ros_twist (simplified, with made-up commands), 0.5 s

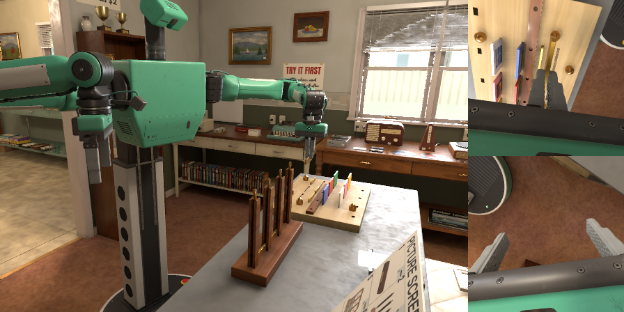R 437 -410 321, 0 0 -100, 82 -58 0, 110. L 506 360 226, 1 0 -100, -96 -28 0, 5. Base. Camera 1106 -704 527, -66 71 -25, 73 68 1

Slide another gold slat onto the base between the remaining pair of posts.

right_twist: {linear: {x: 0.000, y: -0.001, z: 0.000}, angular: {x: 0.00, y: 0.00, z: 0.00}}
right_gripper: {position: 0.110}
left_twist: {linear: {x: 0.051, y: -0.211, z: 0.107}, angular: {x: -0.01, y: 0.01, z: 0.01}}
left_gripper: {position: 0.000}
cmd_vel: {linear: {x: 0.000, y: 0.000}, angular: {z: 0.000}}
